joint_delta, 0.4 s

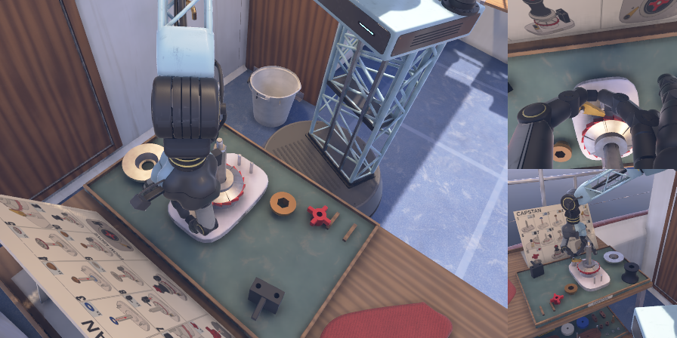R joints 3 63 52 89 120 -57 -35, 729 364 90, 6 0 -100, 23 -97 2, 12, tips 0 -18 176, 30 100 175, 0 17 177, -30 100 174. Torso joints 584. Camera 820 709 699, -33 -51 -79, -88 47 7

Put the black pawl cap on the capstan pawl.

R500499501499501498499488t500507497i500496501m500489496r500495502
